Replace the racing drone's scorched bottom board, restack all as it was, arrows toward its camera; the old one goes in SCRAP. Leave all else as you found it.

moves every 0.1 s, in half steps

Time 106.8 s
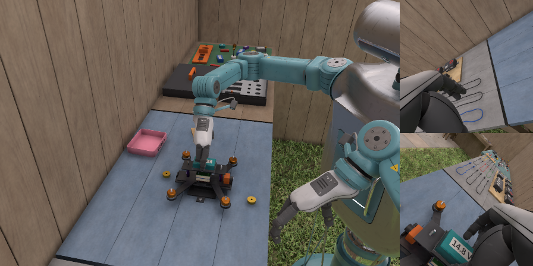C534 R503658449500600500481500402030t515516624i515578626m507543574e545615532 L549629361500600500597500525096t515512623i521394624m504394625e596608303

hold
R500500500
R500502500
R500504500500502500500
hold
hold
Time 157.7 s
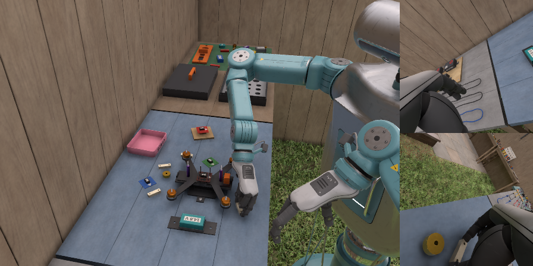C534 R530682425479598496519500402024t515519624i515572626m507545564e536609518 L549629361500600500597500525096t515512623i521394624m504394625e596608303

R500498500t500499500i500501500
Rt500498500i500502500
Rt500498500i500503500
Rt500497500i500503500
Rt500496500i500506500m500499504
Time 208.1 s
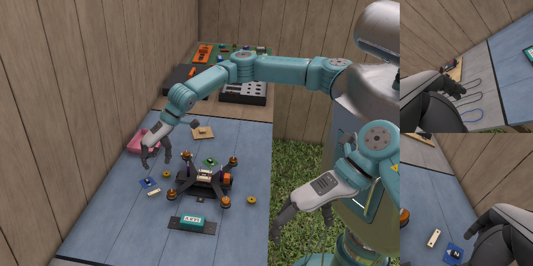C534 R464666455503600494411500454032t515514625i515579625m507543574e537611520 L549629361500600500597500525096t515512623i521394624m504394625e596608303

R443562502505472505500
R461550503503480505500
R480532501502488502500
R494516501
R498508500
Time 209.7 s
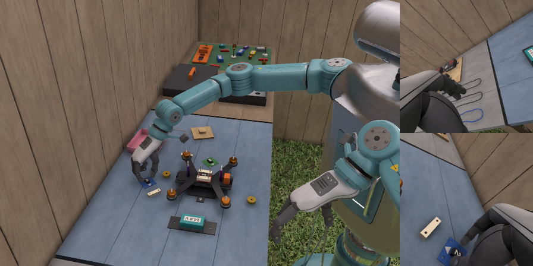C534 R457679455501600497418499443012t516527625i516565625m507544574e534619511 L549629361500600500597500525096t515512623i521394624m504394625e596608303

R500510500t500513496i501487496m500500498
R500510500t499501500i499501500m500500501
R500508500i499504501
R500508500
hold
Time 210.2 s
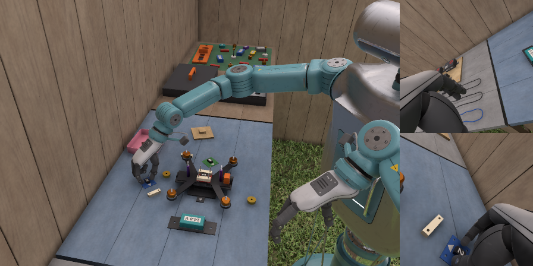C534 R457682455501600497418499443010t515529624i515565625m507544575e534620511 L549629361500600500597500525096t515512623i521394624m504394625e596608303

hold
hold
Rt500506500i500496500
hold
Ri500496500
Rt500505500i500495500
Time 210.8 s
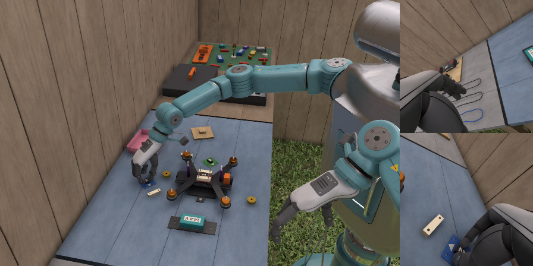C534 R457682455501600497418499443003t515534624i515561625m507544575e534620511 L549629361500600500597500525096t515512623i521394624m504394625e596608303

Rt500505500
hold
Rt501503499i501497499m500500499
Rt501506497i501493497m500500497
hold
Rt501508498i501492498m500500497
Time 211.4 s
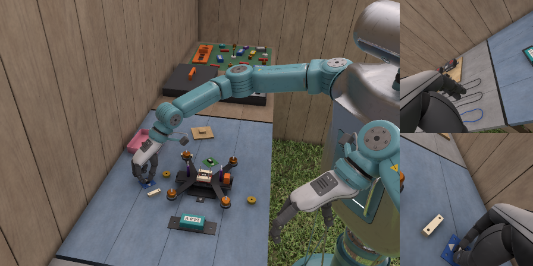C534 R457682455501600497418499443000t515536624i516559625m507544572e534620511 L549629361500600500597500525096t515512623i521394624m504394625e596608303

Rm500500497
Rm500500497
Rm500500497
R500494500
R500480500m500500497
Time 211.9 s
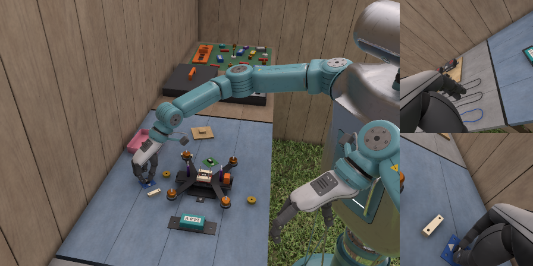C534 R457681455501600497418499443000t515536625i516559626m507544568e534620511 L549629361500600500597500525096t515512623i521394624m504394625e596608303

R504460499500498500500
R515438496500494500500m500500497e501466520
R529424496500488500500e506458531
R548420493500478500500
R564428491500470500500
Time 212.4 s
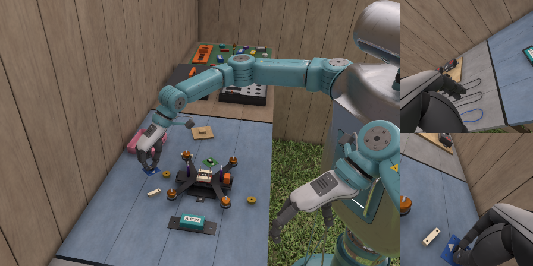C534 R463665454501600497423499436000t515536625i516559626m507544565e536612518 L549629361500600500597500525096t515512623i521394624m504394625e596608303

R572440490500466500500
R574454488500466498500
R576466489500464498500
R576476489500464498500
R578484489500464498500
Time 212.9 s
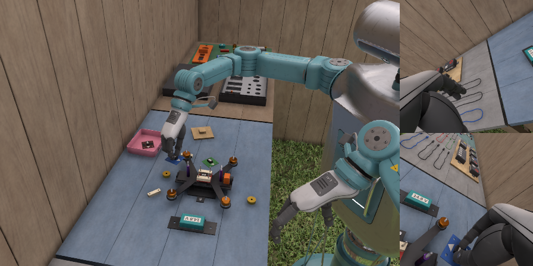C534 R482653452501600498447499415000t515536625i516559626m507544565e541609527 L549629361500600500597500525096t515512623i521394624m504394625e596609303

R577492487498464498500e517496523
R576502489498464498500e515498520
R568516490500468498500
R554532491500474498500
R535536493500484498500
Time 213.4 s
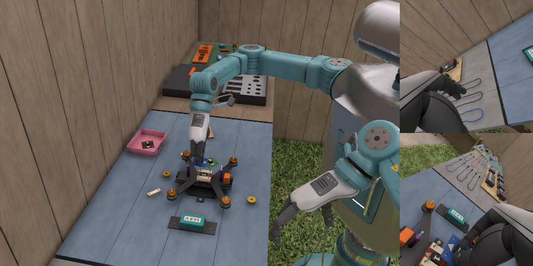C534 R501656449502600498474499403000t515536625i516559626m507544565e545609532 L549629361500600500597500525096t515512623i521394624m504394625e596609303

R516538498500492500500
R504528501
R500516500
hold
hold
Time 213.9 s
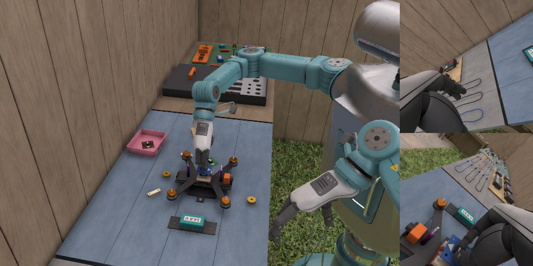C534 R503661449502600499477499403000t515536625i516559626m507544565e545612532 L549629361500600500597500525096t515512623i521394624m504394625e596608303

hold
R500498502
R501498504
R501502504
R500508502
R500512502
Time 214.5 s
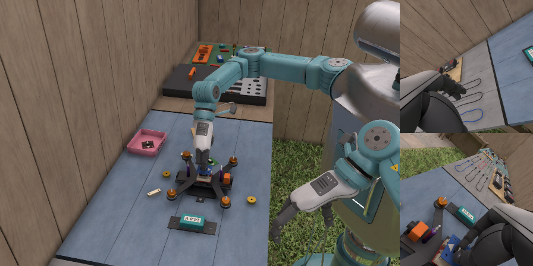C534 R503662449502600499477499403000t515536625i516559626m507544565e545612533 L549629361500600500597500525096t515512623i521394624m504394625e596608303

R500512500
R500510500
R500510500
R500512500
R500512500
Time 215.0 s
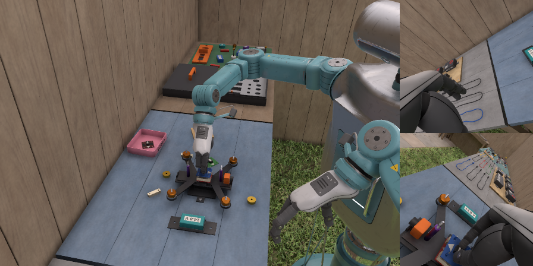C534 R503665449502600499477499403000t515536625i516559626m507544565e546613533 L549629361500600500597500525096t515512623i521394624m504394625e596608303

R500512500
R500512500
R500508500
R500504500
hold
hold
R500500500
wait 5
Rt500504499i500496499
R500500500t500501500i500499500
Rt500499500i500501500
Rt500498500i500502500
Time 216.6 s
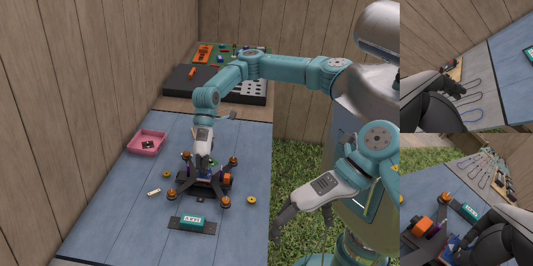C534 R503667449502600499477499403002t515535625i516560626m507544565e546614533 L549629361500600500597500525096t515512623i521394624m504394625e596608303

R500500500t500498500i500502500
Rt500497500i499503500
Rt500492500i499508500m500499503
Rt501487499i500512499m500498504
Rt500483499i500516499m500497505
Ri500512500m500498504
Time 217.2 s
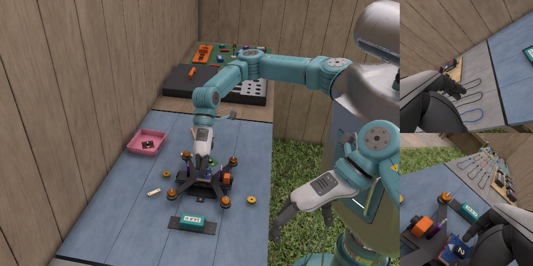C534 R503667449502600499477499403023t515520624i515575625m507542569e546614533 L549629361500600500597500525096t515512623i521394624m504394625e596608303

Rt500492500m499501505
hold
hold
hold
R500490500
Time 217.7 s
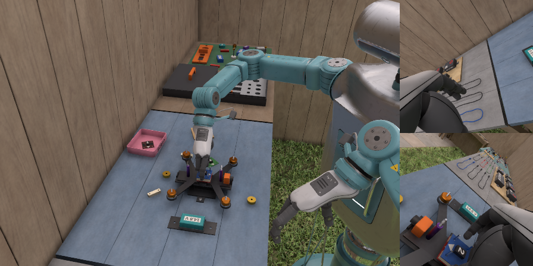C534 R503667449502600499477499403032t515514624i515579626m506543574e546614533 L549629361500600500597500525096t515512623i521394624m504394625e596608303

R496472499500502500500
R484454498500508502500m500500501
R469444494501518504500
R453450489503528508500
R441466488505534511500
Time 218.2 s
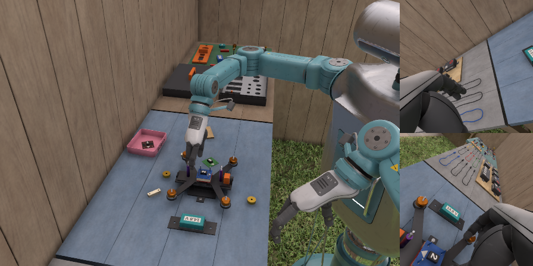C534 R495655448498600500463499407032t515514624i515579626m506543574e544610531 L549629361500600500597500525096t515512623i521394624m504394625e596608303

R435484487505536511500
R433498486507538511500
R433508486507538511500e475492462
R433518486507538511500
R435532487507538509500
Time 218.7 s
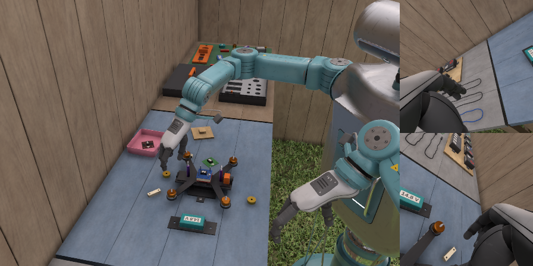C534 R477656445490599508433499425032t515514624i515579626m506543575e537608521 L549629361500600500597500525096t515512623i521394624m504394625e596608303

R435546487509536509500
R439564487509534507500
R449582489507528507500
R465582491505520505500
R482568495504510503500
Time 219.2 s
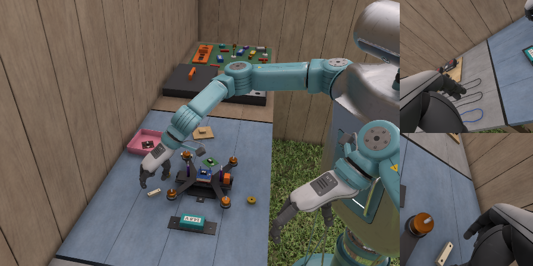C534 R464674442489598516417500444032t515514624i515579626m506543575e532616507 L549629361500600500597500525096t515512623i521394624m504394625e596608303

R496546499e500516488
R500524500e500504498
R500508500
hold
hold
hold
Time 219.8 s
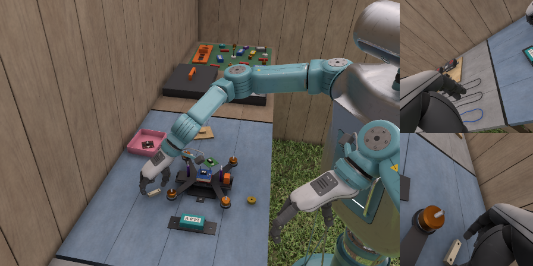C534 R464679442488598517417500445032t515514624i515579626m506543575e532618505 L549629361500600500597500525096t515512623i521394624m504394625e596609303

R500506500500500502500
R500514498
R500516498
R500514498
hold
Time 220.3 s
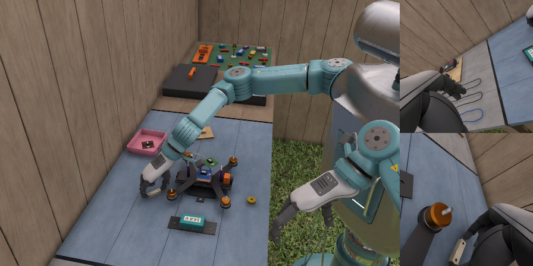C534 R464682441488598517417499445032t515514624i515579626m506543575e532619505 L549629361500600500597500525096t515512623i521394624m504394625e596609303

R500504500
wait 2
Rt500503500i500497500
Rt500505500i500495500
Rt500505500i500495500
Rt500505500i500494500
Rt500504500i500494500
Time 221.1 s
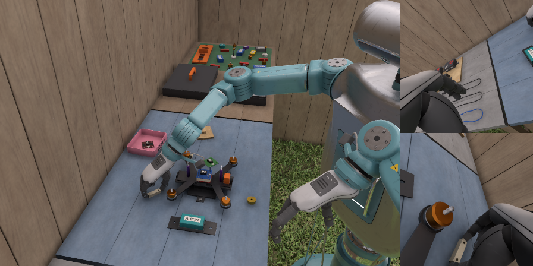C534 R464682442488598517417499445024t515519625i515574626m506543574e532620505 L549629361500600500597500525096t515512623i521394624m504394625e596609303

Rt500504500i500497500
Rt500503499i500496499m500500499
Rt501506499i501493498m500500497
hold
Rt501508499i501492499m500500497
Rm500500497
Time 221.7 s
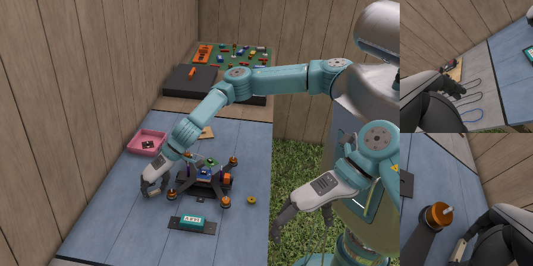C534 R464682442488598517417499445023t515519624i515572625m506543571e532620505 L549629361500600500597500525096t515512623i521394624m504394625e596609303

Ri500493499m500500497
Rt500507499m500500497
R500498500
R500486500m500500497
R502468500500502500500
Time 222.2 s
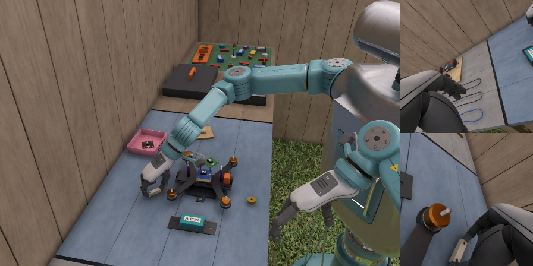C534 R464680442488598517417499445023t515519624i515572625m506543567e532619505 L549629361500600500597500525096t515512623i521394624m504394625e596609303

R516448502500510500500
R532436503500518500500m500501498
R548438503500528500500
R558448504500536500500e500474512
R562460505500538500500e499478506
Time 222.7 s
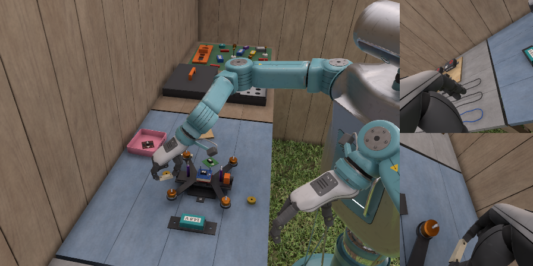C534 R475665443491598519406498465024t515519624i515572625m506544564e532613509 L549629361500600500597500525096t515512623i521394624m504394625e596609303

R562466505500538500500
R564470505500538498500
R564476505502538498500
R564482505502538498500
R562486505500538500500
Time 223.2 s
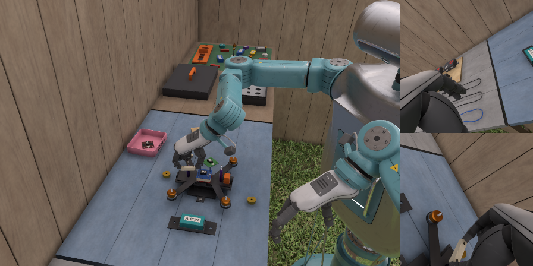C534 R492658444498598520400498499024t515519624i515572625m506544564e532611508 L549629361500600500597500525096t515512623i521394624m504394625e596609303

R558496504500536500500e493496477
R552506503500532498500e493492479
R536516501500522498500e494488483
R520522501502512498500e496488487
R508514501e499492494
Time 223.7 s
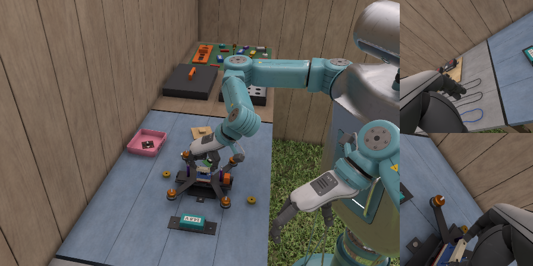C534 R502661445502598521402498520024t515519624i515572625m506544564e530609504 L549629361500600500597500525096t515512623i521394624m504394625e596609303

R502506500e500498498
hold
hold
hold
R500502500
hold
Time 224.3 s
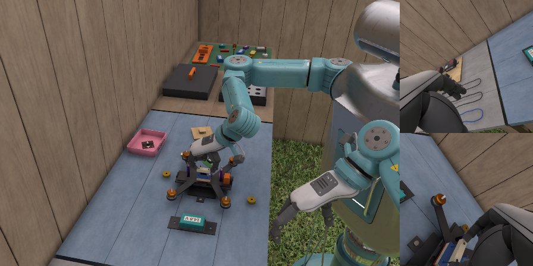C534 R502662445503598521402498520024t515519624i515572625m506544564e530609503 L549629361500600500597500525096t515512623i521394624m504394625e596608303

R500506500
R500510500
R500512500
R500512500
R500512500
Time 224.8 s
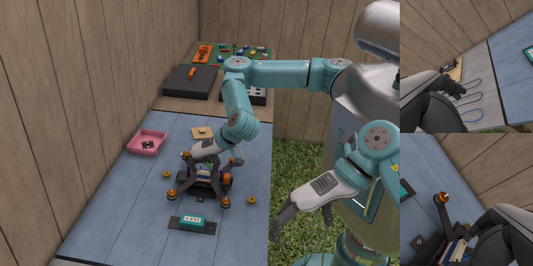C534 R502664445503598521402498520024t515519624i515572625m506544564e530610503 L549629361500600500597500525096t515512623i521394624m504394625e596608303

R500512500
R500512500
R500512500
R500512500
R500510500
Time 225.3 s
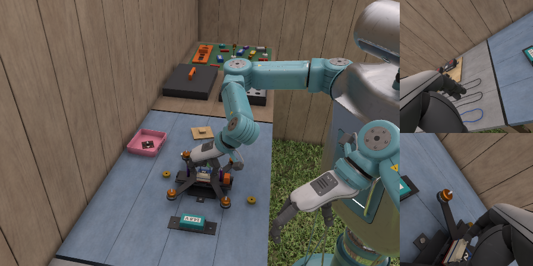C534 R502667445503598521402498520024t515519624i515572625m506544564e530612503 L549629361500600500597500525096t515512623i521394624m504394625e596608303

R500506500
R500500500
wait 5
Rt500507499
Rt500503500i501497500
Rt500499500i500501500
hold
R500500500t500498500i500502500
Rt500498500i500502500
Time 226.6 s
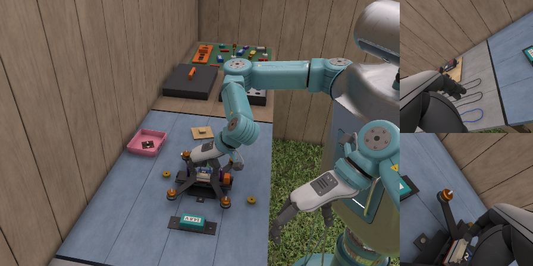C534 R502667445503598521402498520027t514517624i515574626m506544564e531612503 L549629361500600500597500525096t515512623i521394624m504394625e596608303

Rt500497500i500503500
Rt500496500i500505500m500499504
Rt500498500m500500506
Rt501499500m500499507
Rm500500506
R500492500
